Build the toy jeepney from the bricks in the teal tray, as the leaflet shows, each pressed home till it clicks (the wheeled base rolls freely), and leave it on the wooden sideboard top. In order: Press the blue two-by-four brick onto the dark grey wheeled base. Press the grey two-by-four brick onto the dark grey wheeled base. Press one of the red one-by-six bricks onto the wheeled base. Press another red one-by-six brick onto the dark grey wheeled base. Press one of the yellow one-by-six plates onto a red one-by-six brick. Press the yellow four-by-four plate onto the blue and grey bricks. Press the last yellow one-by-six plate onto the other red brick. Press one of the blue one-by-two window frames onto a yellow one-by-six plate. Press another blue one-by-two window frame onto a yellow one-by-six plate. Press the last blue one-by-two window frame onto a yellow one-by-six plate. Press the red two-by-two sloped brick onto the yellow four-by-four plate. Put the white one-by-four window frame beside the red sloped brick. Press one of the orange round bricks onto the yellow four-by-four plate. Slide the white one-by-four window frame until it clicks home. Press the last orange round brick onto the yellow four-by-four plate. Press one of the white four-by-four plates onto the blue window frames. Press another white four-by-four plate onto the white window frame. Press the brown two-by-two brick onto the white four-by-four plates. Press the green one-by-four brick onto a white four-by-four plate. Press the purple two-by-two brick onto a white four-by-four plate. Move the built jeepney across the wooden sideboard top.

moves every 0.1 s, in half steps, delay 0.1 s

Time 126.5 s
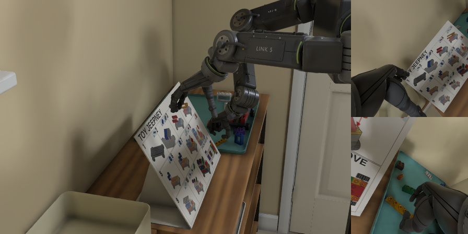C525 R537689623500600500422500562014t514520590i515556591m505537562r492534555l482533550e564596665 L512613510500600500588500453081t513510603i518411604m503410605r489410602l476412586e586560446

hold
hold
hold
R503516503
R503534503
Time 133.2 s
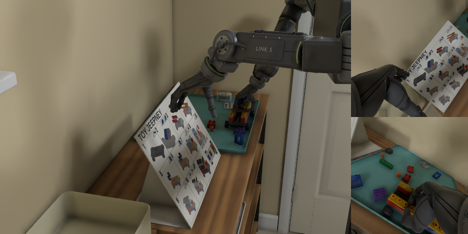C525 R566682662508596475406515529005t515526590i516550591m505538552r491536547l482535543e619578698 L512613510500600500588500453081t513510603i518411604m503410605r489410602l476412586e585560446

hold
R502502501
R502504501
hold
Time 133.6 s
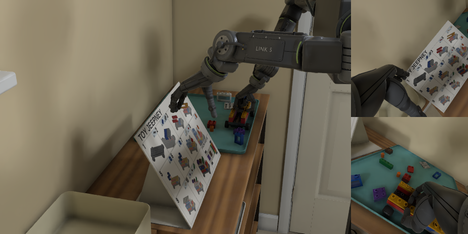C525 R566683662508596475406515529005t515526590i516550591m505538552r491536547l482535543e619578698 L512613510500600500588500453081t513510603i518411604m503410605r489410602l476412586e585560446

hold
hold
Rt501502499i500498499
R503500499t500500501i500499500
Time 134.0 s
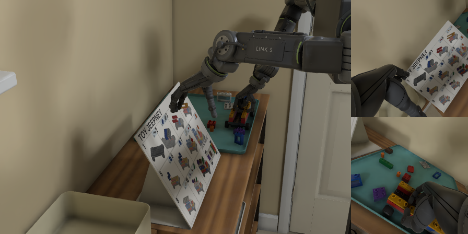C525 R566683662508596475406515529006t515526590i516550591m505538552r491536547l482535543e618578698 L512613510500600500588500453081t513510603i518411604m503410605r489410602l476412586e585560446

R503498499t500499500i500501500
R503494499t500498500i500502500
R503488499504500502500t500497500i500503500
R503482499507500503500t499496500i499505500m500500501r500500501l500500501
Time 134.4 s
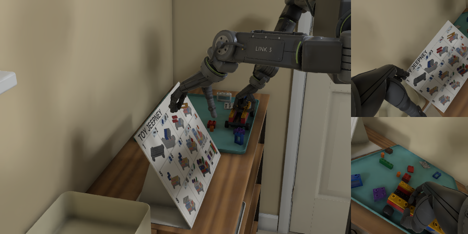C525 R566682662508596475406515529008t515524590i516551591m505538552r491536547l482535543e619578698 L512613510500600500588500453081t513510603i518411604m503410605r489410602l476412586e585560446

R503482499517500506500t499498500i499505500m500499505l500499502
R503484497524498509500m500498506r500498505l501498503
R503490497528498511500m500499506r500499503l500499504
R502494496526498510500m500500505r500498504
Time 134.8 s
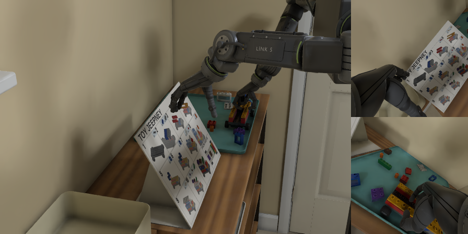C525 R566680663504599486405508530012t514522590i515556591m505536558r492535550l482533545e620577698 L512613510500600500588500453081t513510603i518411604m503410605r489410602l476412586e585560446

R502498496521498507500r500499503l500500502
R503500497517500506500
R503500497m500500501r500500502l500500501
Rl500500501
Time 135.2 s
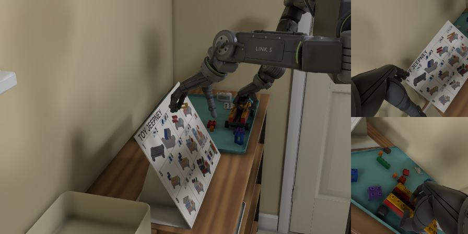C525 R566679663500600499405500530012t514522590i515557591m505536562r492533554l482533548e618579698 L512613510500600500588500453081t513510603i518411604m503410605r489410602l476412586e585560446

Rl500500501
Rr500500501l501500501
hold
Rl501500501
Rl500500501
hold
R504500502
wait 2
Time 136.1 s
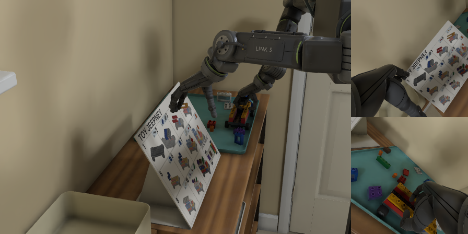C525 R566679662500600500405500530012t514522590i515557591m505536562r492533555l482533550e617580697 L512613510500600500588500453081t513510603i518411604m503410605r489410602l476412586e585560446

hold
Rt500503500i500498501
Rt500505500i500496501
Ri500496500
Ri500495500
